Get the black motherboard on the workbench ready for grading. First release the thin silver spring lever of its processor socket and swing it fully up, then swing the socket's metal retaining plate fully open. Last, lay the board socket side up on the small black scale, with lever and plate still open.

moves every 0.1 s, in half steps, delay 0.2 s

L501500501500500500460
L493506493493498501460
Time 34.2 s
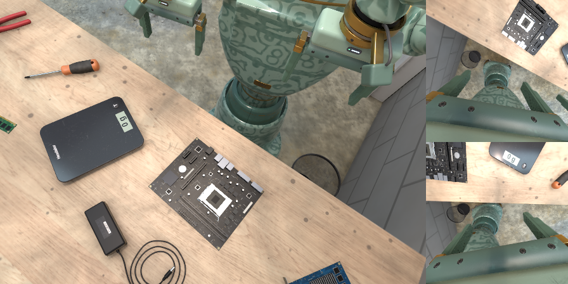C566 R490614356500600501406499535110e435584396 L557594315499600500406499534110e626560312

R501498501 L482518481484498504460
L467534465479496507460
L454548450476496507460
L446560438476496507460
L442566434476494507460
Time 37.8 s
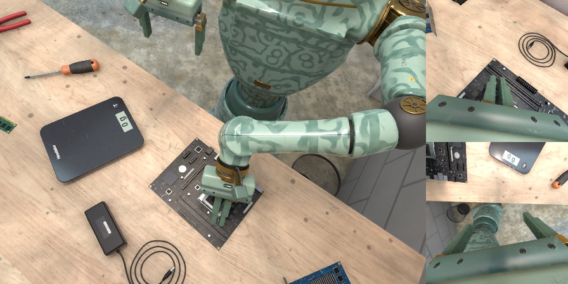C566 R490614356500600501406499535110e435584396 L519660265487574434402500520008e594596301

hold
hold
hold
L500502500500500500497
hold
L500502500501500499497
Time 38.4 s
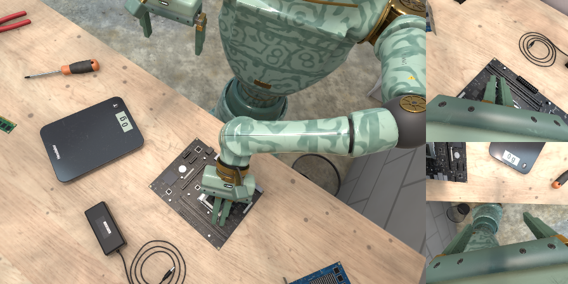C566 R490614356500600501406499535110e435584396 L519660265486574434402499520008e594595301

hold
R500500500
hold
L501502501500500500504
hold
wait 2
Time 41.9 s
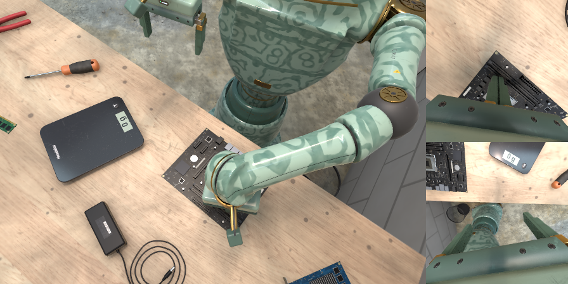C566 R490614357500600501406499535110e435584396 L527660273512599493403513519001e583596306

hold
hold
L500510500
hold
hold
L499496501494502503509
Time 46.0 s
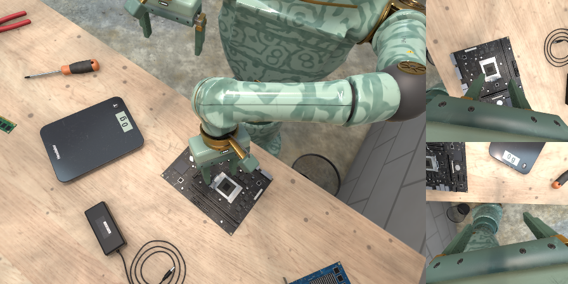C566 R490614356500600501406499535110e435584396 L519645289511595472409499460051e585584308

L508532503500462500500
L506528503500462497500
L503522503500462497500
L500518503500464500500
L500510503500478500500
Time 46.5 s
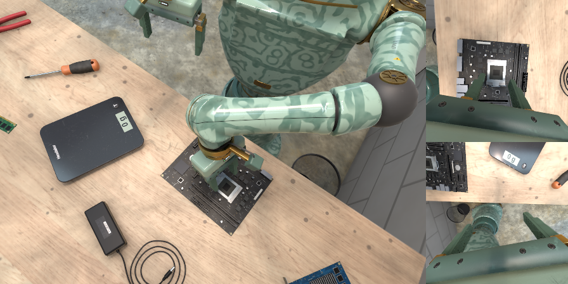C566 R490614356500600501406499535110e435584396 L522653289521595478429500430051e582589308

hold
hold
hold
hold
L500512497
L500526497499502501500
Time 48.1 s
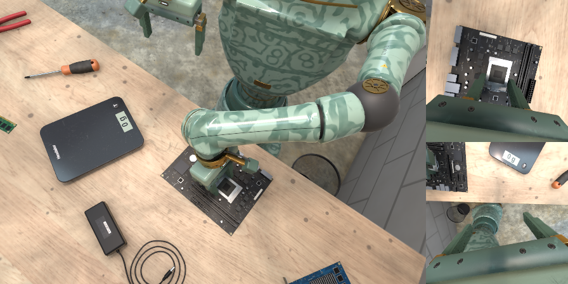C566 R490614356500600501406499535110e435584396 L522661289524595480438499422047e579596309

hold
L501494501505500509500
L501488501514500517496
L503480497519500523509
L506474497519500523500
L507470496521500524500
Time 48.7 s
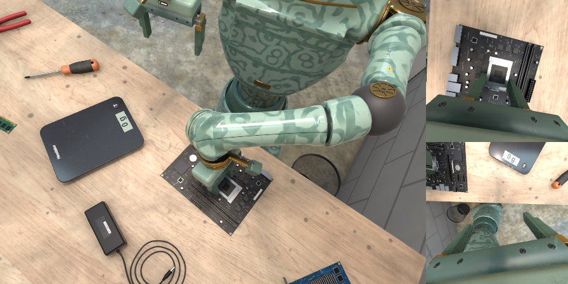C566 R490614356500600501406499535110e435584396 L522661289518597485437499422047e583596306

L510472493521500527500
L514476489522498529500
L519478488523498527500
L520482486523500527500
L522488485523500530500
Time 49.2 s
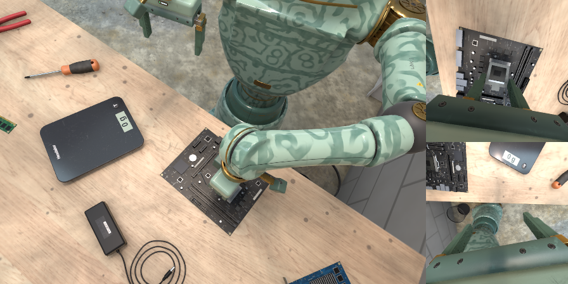C566 R490614356500600501406499535110e435584396 L524654287496600502437499422047e598598299

L523492484523500530500
L524496482523500527500
L523500483522500526500
L520504483519500523500
L517508486515500519500
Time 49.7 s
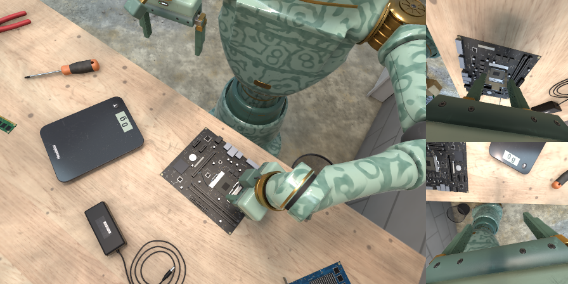C566 R490614356500600501406499535110e435584396 L530651283467591525438499422047e614607296

L513508490511500514500
L509506495505500509500
hold
hold
hold
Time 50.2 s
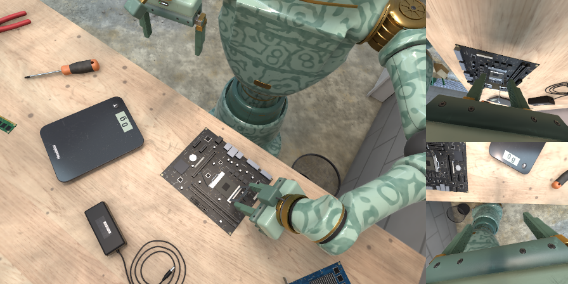C566 R490614356500600501406499535110e435584396 L534652279454581536438499422047e621614296

R507506482500502500460 L499504501499500499529
R515512461500506500460 L499500501
R524522438500508500460 L500484503
R527528424500510500460 L501460501500500500500
R530534416497510500460 L508436500
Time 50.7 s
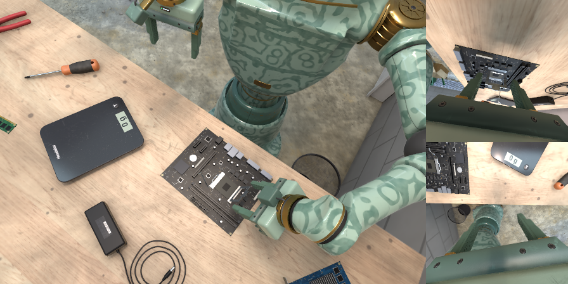C566 R491614354500600501407499536086e436584392 L534652279453581536438499422062e621614296

R533536413497512500485 L520424500
R533540413497512500500 L545430498
R533542413497514500500 L568448496
R531548414497514500500 L584468495e565494507
R531552417497514500500 L586484495
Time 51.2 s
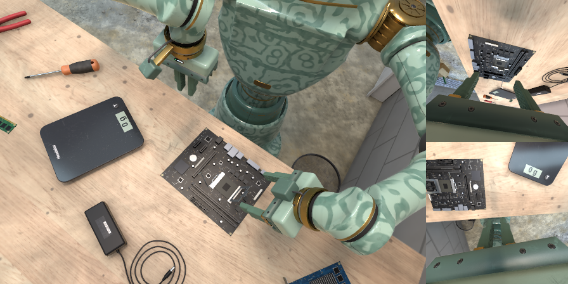C566 R500624330500600501411499546016e445587374 L539637279453581536438499422076e625606296

R527558421497512500500 L576494496
R526564428497512500500 L558498497
R521574438497512500500 L533500499
R517578451497510500500
R511568471497508500500e517550481
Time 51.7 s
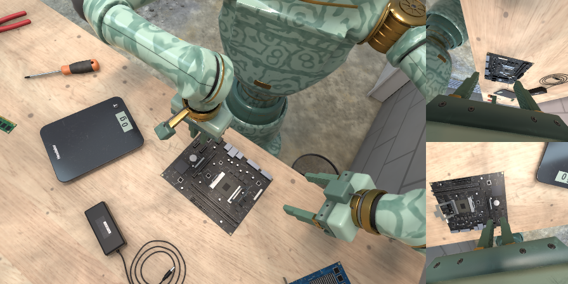C566 R508639309500600500417500556016e456594359 L559632278453581536438499421076e641605299

R505550487499506499500
R503528497499504499500
hold
hold
hold
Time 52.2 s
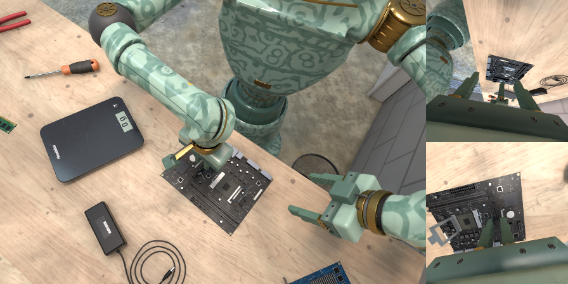C566 R511654301500600500421500562016e460605354 L560632277453581536438499422076e642605299

hold
hold
hold
R499498501
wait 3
R504512507
R508526511501502501500
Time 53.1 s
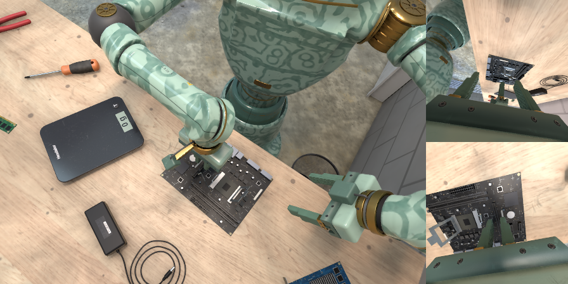C566 R510654301500600499421501562016e460605354 L560633277453581536438499422076e642605299

R507530510
R503526506503502500500
R500516503
hold
hold
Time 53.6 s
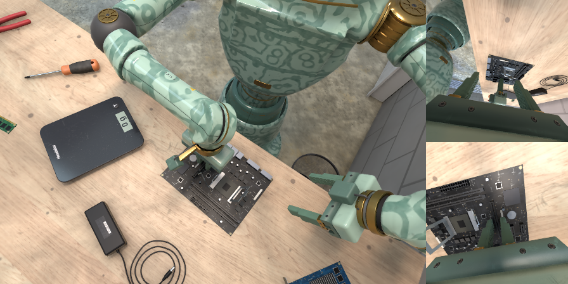C566 R512660303500600501422499563016e460608354 L560633277453581536438499422076e642605299

R500498500500500500494
hold
R501500501500500500497
hold
R501500501499500501497
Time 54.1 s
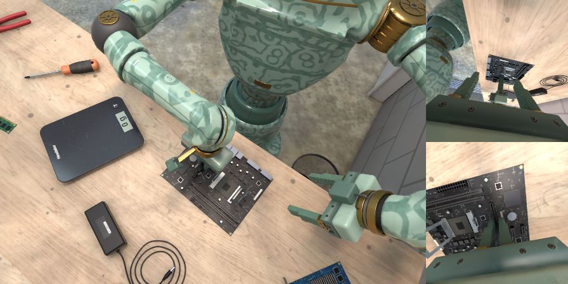C566 R511661302500600501422499563010e460608354 L560633277453581536438499422076e642605299

hold
hold
hold
R500484500
R499466501
R487444504499502499500
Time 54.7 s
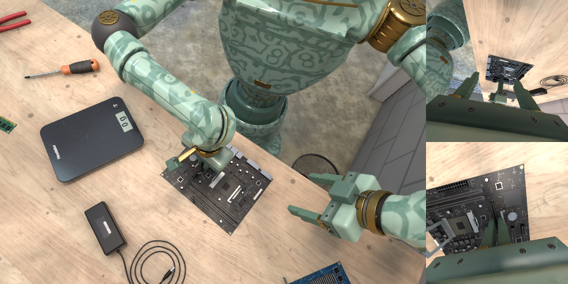C566 R511661303500600501423499563007e460608354 L560633277453581536438499422076e642605299

R470430509
R442434517499504499500
R417448524500506500500e449476548
R402464528500506500500
R396476528500506500500
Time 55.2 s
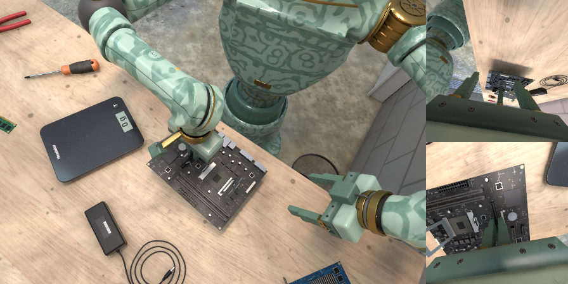C566 R502647305500600501424499565007e456600358 L560633277453581536438499422076e642605299

R395486529499506501500
R395492532497506500500
R395496532499506499500
R393498530500508500500
R393502530500508500500
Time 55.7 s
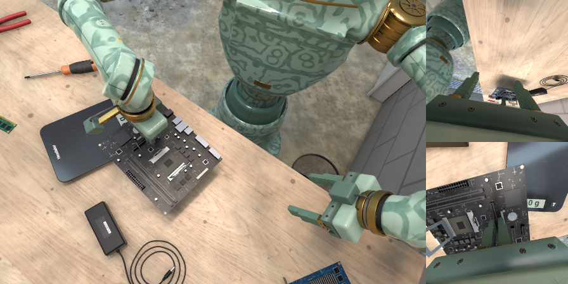C566 R475643312500600501427499568007e442597374 L560633277453581536438499422076e642605299

R395504532500508500500
R395508532500508500500
R398512529499506501500
R405516528499506501500
R417518524
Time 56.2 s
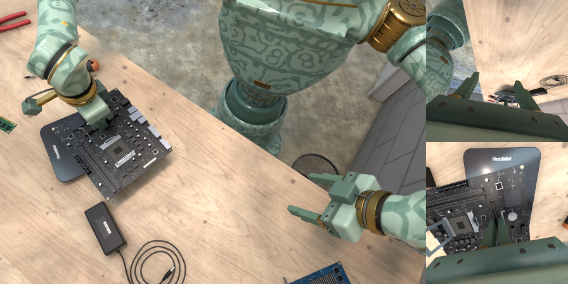C566 R449644319500600501431499573007e434597390 L560633277453581536438499422076e642605299

R440522519500504500500
R462524512500504500500
R481514507
hold
hold
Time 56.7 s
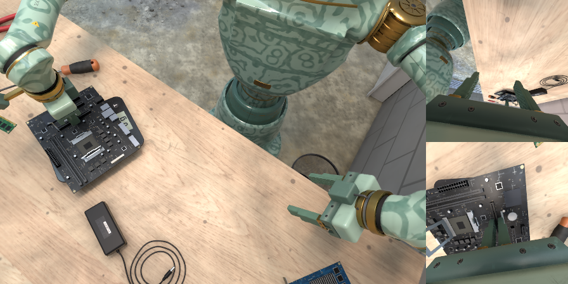C566 R430650324500600502434499575007e432600396 L560633277453581536438499422076e642605299

hold
hold
R501496501497500500500
R503496500
hold
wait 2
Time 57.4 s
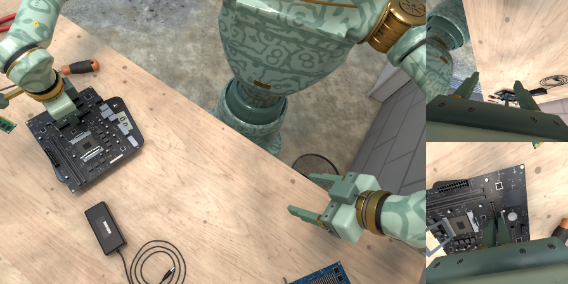C566 R429651324499600501435499576007e432601397 L560633277453581536438499422076e642605299

R506504503499500499500
R510512504
R507516504
R503512503
R501508501
R501506501
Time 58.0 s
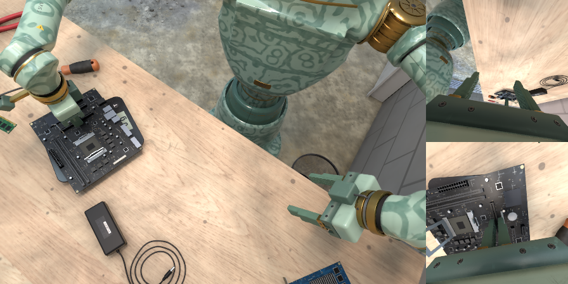C566 R430654325500600501435499576007e431602397 L560633277453581536438499422076e642605299

R501504501
R501504501
hold
hold
R501498501
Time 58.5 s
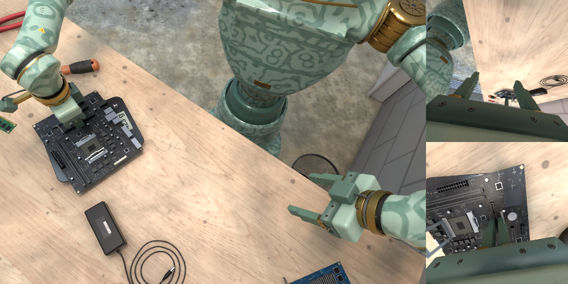C566 R430656325500600500435500576007e431603398 L560632277453581536438499422076e642605299

R501498501501500501510
hold
hold
R500498500
R500494500
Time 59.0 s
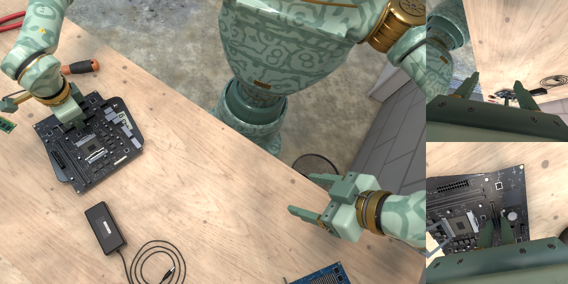C566 R431656325500600501435500576017e431603398 L560633277453581536438499422076e642605299

R501478501
R503458503
R508434509
R515414513500500500540
R524406519500500500540
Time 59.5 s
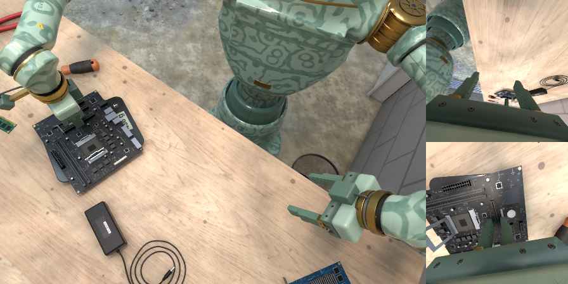C566 R431652325500600501435499576017e431601398 L560633277453581536438499422076e642605299

R528410523501500499540
R528428523501500499533
R524448519
R512472513
R504490504
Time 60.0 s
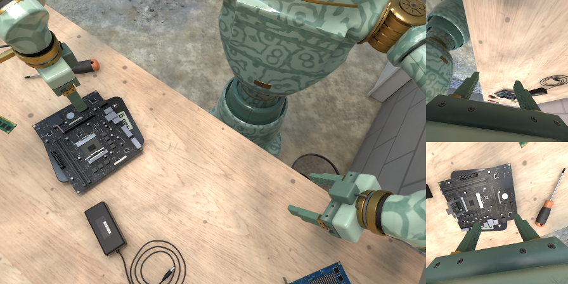C566 R437629330500600501434499576080e432591400 L560632278453581536438499422076e642605299

hold
hold
hold
hold
hold
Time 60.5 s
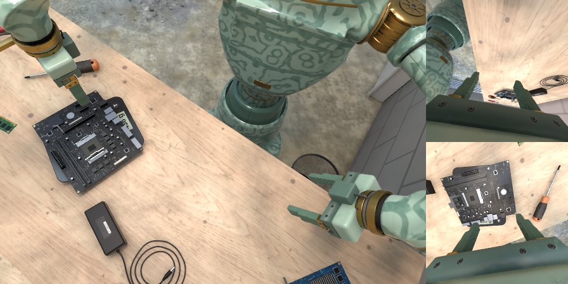C566 R438626331500600501435499576080e432590401 L560633277453581536438499422076e642605299

hold
hold
hold
hold
hold
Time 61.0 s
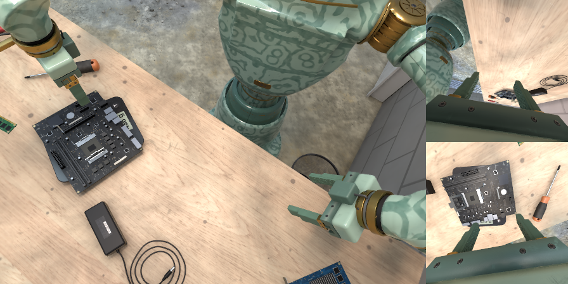C566 R438626331500600501435499576080e432590401 L560633277453581536438499422076e642605299

hold
hold
hold
hold
hold
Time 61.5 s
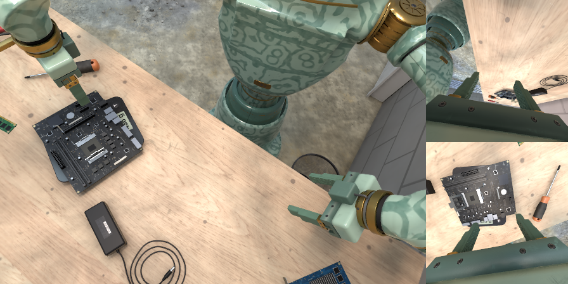C566 R438626331500600501435499576080e432590401 L560633277453581536438499422076e642605299

done
